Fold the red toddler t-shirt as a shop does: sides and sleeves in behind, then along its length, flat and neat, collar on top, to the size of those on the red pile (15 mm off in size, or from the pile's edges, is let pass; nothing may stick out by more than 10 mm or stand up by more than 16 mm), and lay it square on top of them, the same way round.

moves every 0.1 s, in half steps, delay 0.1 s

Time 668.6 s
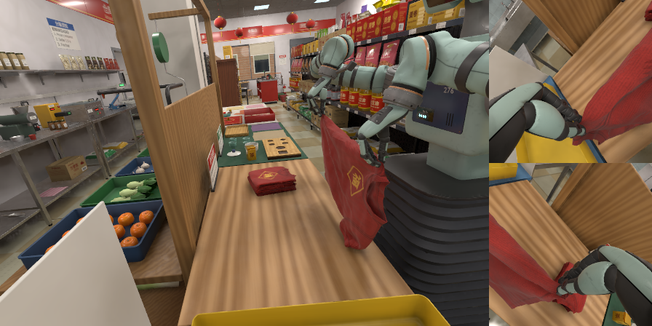C521 R558539448522598500402522496000t514535606i519545606m503543606e581510520 L562549363522598501598478503000t513470606i519458605m503457606e607519297

R471518500501500504500 L473516500499500506500e488532506
R471518500501500504500 L474518498e485534511
R471518500499500506500 L473518500499500504500
R471520500499500506500i495468480 L473518500501500506500
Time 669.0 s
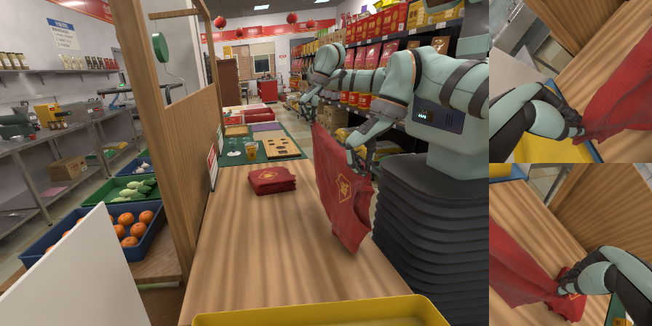C521 R552543447519598501402519496000t514535606i519545606m503543606e579516519 L556553362519598501598481503000t513470606i519458605m503457606e605525299

R471520502501500506500 L473518500501500506500
R471520502 L473518500
R471520500499500504500 L473518500499500504500
R471520500499500506500e494538488 L475518500499500506500
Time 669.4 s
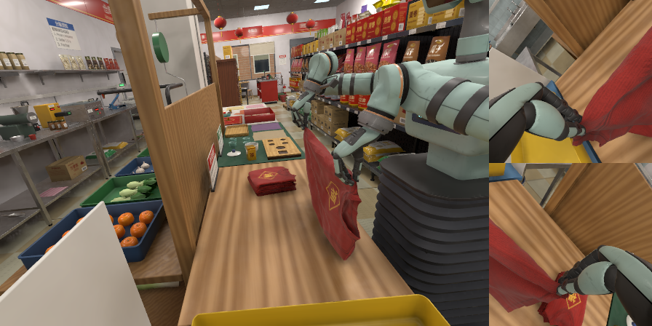C521 R545548447516599501401516496000t514535606i519545606m503543606e578522518 L550558362516599501599484503000t513470606i519458605m503457606e603530301

R473520500e495538487 L475520500
R473520500499500504500e496534489 L475522500501500504500
R473522500e497532487 L473520500
R473524500501500504500 L475522500499500504500
